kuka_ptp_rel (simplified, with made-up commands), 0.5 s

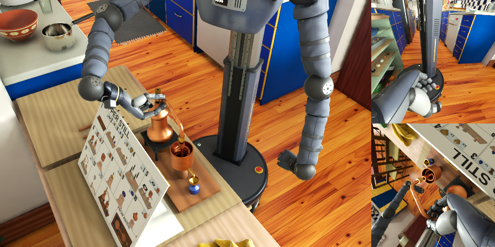R joints 65 23 -77 56 124 -96 55, 479 -51 1088, -84 54 4, 11 23 -97, 6, tips 16 36 124, 24 57 126, 8 56 125, -10 43 56, -22 41 51. L joints 9 26 -38 27 70 -81 -119, 113 366 654, -58 21 -79, 33 94 1, 37, tips 15 -21 124, 21 -72 126, 4 -73 125, -13 -73 121, -28 -75 109. Torso joints 866. Base. Camera 1127 414 1758, -62 -36 -70, -50 87 0

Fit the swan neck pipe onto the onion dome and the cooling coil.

R: PTP_REL {A1 -1.19, A2 -0.59, A3 0.28, A4 -1.81, A5 -0.27, A6 0.09, A7 -2.38}
R: GRIP(0.0)
L: PTP_REL {A1 0.09, A2 -0.06, A3 -0.02, A4 -0.16, A5 -0.02, A6 -0.01, A7 -0.05}
L: GRIP(37.4)
